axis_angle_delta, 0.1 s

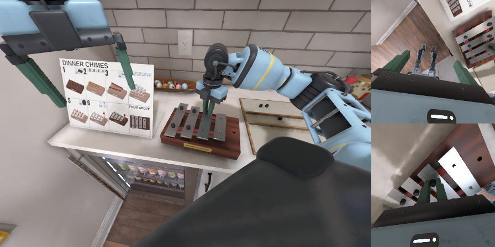R 472 -331 105, 0 0 -100, -97 -25 0, 15. L 433 -6 318, 0 0 -100, 0 -100 0, 110. Base. Camera 166 -41 439, 61 -36 -71, -51 -86 0

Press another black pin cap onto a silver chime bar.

right position: 0.0 0.0 -0.8; rotation: 0.21 0.14 -0.97 0.1; gripper: 0.8
left position: 0.0 0.0 0.0
base: 0.0 0.0 0.0
